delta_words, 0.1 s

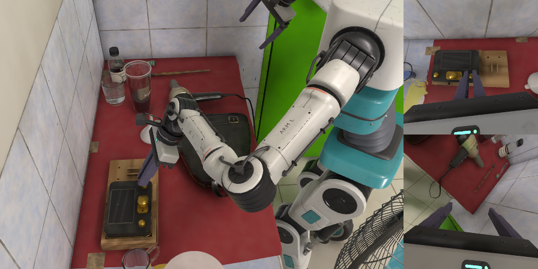R 191 758 1250, -44 86 24, -56 -48 67, 112. L -155 882 689, -45 89 -12, -23 1 97, 12. Base. Camera 982, 1 72 70, 100 -1 0

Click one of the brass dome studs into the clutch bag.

R right 0 L right 1 tipaway 1 cw 5 tipright 7 close 4 B500500500
